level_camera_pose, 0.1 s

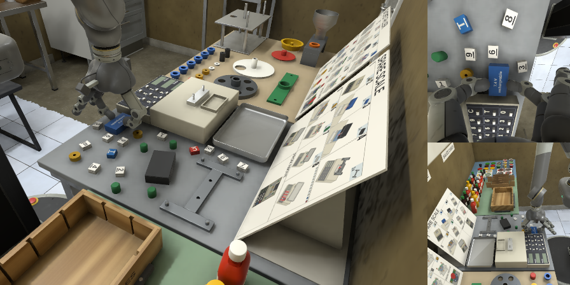R -219 452 627, 0 100 0, -89 0 45, 31, tips 0 -29 158, 30 118 163, 0 25 160, -30 118 163. Camera 470, 4 63 78, 100 -7 0
R445613407500600500411500545031t500500500i500500500m500500500r500500500

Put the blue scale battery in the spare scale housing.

R445609407500600500411500545015t500503499i500497503m500495498r500497503
